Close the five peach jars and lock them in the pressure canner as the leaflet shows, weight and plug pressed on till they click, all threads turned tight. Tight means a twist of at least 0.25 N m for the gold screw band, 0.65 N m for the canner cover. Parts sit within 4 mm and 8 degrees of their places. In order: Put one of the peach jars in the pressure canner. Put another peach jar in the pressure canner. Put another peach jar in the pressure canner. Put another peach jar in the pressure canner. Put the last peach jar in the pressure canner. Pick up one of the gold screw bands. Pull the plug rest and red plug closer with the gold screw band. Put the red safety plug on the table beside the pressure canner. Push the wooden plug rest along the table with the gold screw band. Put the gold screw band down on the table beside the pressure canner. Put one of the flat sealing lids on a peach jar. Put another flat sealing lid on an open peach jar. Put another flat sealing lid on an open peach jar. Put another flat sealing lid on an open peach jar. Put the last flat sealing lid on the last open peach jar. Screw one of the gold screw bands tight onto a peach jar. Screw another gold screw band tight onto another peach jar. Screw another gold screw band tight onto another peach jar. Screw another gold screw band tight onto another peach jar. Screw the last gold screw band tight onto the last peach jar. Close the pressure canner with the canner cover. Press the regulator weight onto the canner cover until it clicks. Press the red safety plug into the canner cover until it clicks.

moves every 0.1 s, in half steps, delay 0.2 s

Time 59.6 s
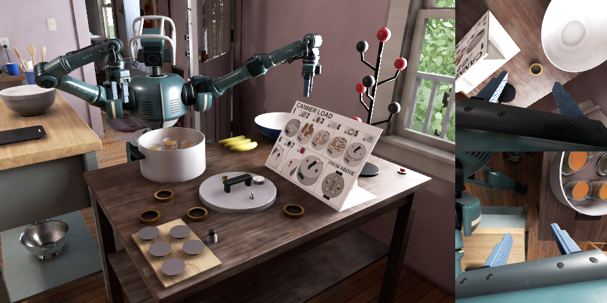C523 R390595610500600499573500431072e320568605 L587592626500600500535501594084e536570671

B499501500
B499502500
B499503499
B500504499
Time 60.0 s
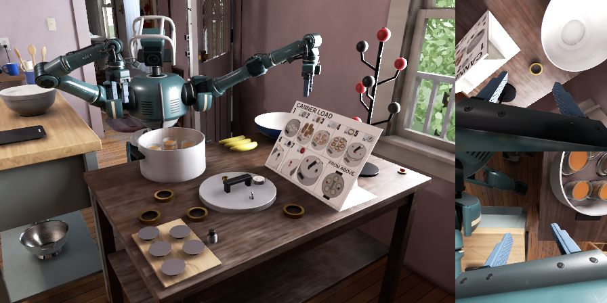C523 R390595610500600500573500431072e320568605 L587592626500600500535500594084e536570671

B499505499
B499507498
B498508498
B499508498
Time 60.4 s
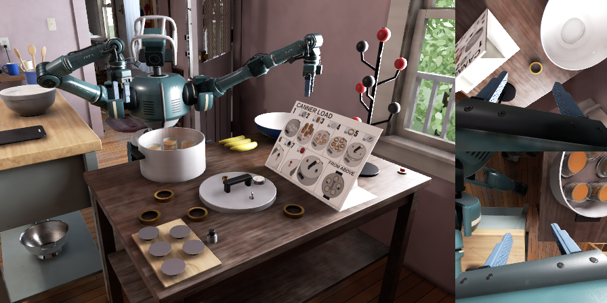C523 R391595611500600500573500431072e321568606 L589592627500600500536500593084e537570671

B499509498
B498510497
B498510497
B498510497
